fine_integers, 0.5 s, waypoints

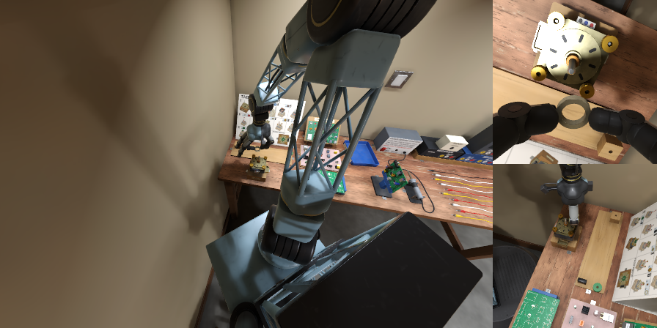R 502 -177 180, 1 -1 -100, 37 93 -1, 26, tips 0 -27 158, 30 101 173, 0 22 160, -30 106 171. Base. Camera 5 167 835, 53 -29 -80, -49 -87 0
50214,-17671,17955,5947,30749,-115,2599,0,-2685,15768,3034,10054,17316,0,2244,15986,-3034,10615,17079,0,0,0

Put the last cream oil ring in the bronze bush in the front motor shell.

46506,-16554,15112,7043,30574,49,1153,0,-2372,15618,3034,10012,17307,0,1801,15809,-3034,10306,17295,7,0,-3
